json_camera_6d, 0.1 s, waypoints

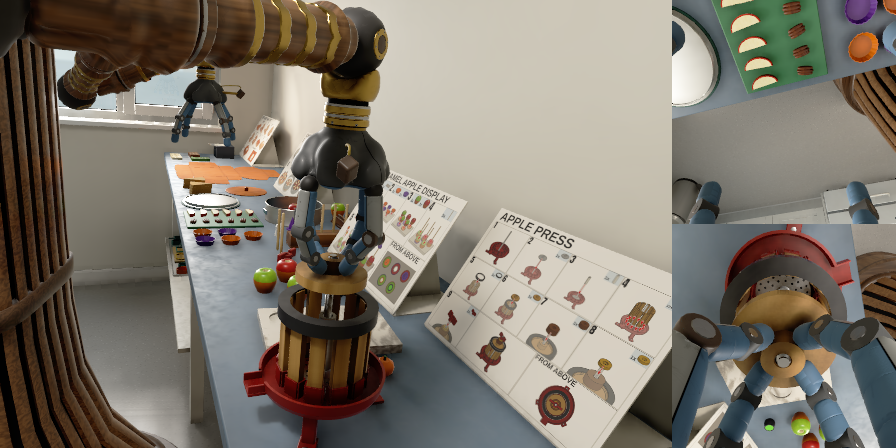R -5 47 657, -10 96 28, -73 -26 64, 31, tips 0 -26 179, 24 0 179, 0 25 179, -26 0 179. L -424 -283 1524, -9 96 28, 78 24 -58, 195, tips 0 110 179, 110 0 179, 0 -110 179, -110 0 179. Base. Camera 479, 9 -96 -28
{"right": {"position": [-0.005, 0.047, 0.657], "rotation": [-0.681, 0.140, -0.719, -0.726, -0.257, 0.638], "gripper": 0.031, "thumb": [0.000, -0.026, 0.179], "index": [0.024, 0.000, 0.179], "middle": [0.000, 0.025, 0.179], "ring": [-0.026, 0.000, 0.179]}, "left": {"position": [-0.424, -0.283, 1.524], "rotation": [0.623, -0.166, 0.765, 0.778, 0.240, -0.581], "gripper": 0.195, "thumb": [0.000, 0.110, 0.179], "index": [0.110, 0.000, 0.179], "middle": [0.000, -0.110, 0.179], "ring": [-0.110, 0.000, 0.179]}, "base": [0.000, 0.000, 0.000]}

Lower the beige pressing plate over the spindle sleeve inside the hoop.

{"right": {"position": [-0.009, 0.087, 0.669], "rotation": [-0.681, 0.148, -0.717, -0.727, -0.254, 0.638], "gripper": 0.017, "thumb": [0.000, -0.012, 0.172], "index": [0.002, 0.001, 0.167], "middle": [-0.001, 0.004, 0.168], "ring": [-0.004, 0.000, 0.168]}, "left": {"position": [-0.424, -0.283, 1.524], "rotation": [0.623, -0.165, 0.765, 0.778, 0.239, -0.581], "gripper": 0.195, "thumb": [0.000, 0.110, 0.179], "index": [0.110, 0.000, 0.179], "middle": [0.000, -0.110, 0.179], "ring": [-0.110, 0.000, 0.179]}, "base": [0.000, 0.000, 0.000]}
